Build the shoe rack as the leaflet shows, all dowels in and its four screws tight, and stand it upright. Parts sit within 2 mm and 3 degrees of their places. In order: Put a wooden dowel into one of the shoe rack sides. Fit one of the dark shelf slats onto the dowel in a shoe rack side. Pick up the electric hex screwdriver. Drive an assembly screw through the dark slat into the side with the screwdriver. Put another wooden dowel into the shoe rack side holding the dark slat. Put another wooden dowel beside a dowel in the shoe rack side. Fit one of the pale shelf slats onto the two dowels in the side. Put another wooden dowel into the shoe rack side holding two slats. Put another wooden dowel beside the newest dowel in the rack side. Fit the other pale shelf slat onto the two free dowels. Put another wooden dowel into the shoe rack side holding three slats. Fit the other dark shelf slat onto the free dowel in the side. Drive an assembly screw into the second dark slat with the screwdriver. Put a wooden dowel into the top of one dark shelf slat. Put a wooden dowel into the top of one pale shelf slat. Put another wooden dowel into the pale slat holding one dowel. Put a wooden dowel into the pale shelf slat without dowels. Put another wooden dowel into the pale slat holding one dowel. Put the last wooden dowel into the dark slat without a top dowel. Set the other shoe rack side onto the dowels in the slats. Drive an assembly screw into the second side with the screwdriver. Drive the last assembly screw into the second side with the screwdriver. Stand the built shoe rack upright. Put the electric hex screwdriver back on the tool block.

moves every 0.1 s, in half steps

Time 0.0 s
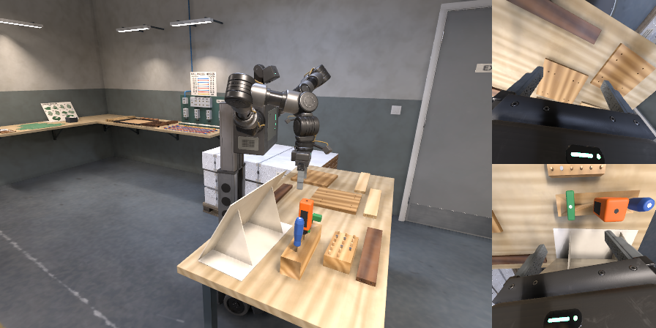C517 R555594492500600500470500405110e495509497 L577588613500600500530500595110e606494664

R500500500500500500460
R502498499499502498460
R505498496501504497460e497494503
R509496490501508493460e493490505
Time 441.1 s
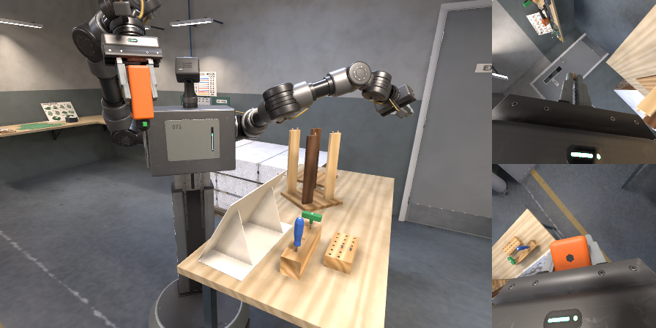C517 R447510394523590463415500447042e393472465 L646527494579543544439557555006e529516468

L504380552506488472500
L500382552506488472500
L494380554504486472500
L488382555504486472500
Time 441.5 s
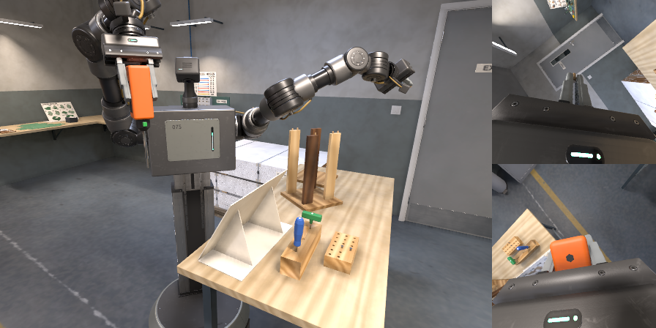C517 R447510394523590463415500447042e393472465 L647500506582524553447568551006e531513470

L483384554504486472500e503476514
L477384555504486472500e501476513
L473386554504486472500
L466386555504486472500
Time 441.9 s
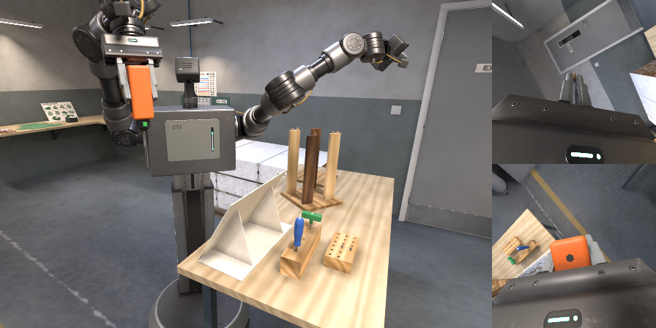C517 R447510394523590463415500447042e393472465 L643480515580509560455575548006e532508473

L462386555502486473500
L457390552502486473500
L450390553502484473500
L446392552502484473500
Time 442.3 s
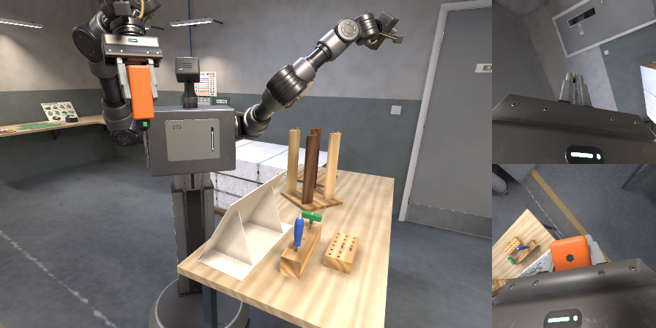C517 R447510394523590463415500447042e393472465 L634455527573493568466582545006e533503476

L441396552502484473500
L437398552502484473500
L432402550499484472500
L427404549499484472500
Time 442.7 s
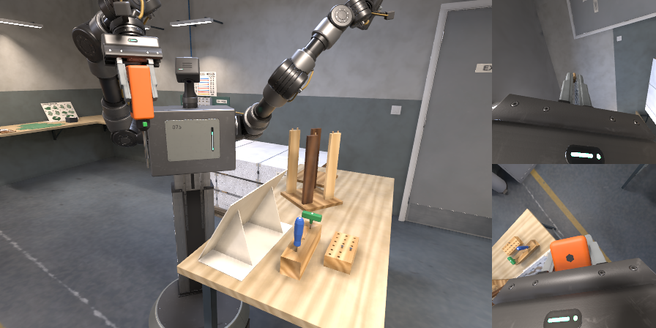C517 R447510394523590463415500447042e393472465 L622434537562480576476587542006e534498480

L422408547500482474500
L418410547500482474500
L414412544500482474500
L409416542499482472500
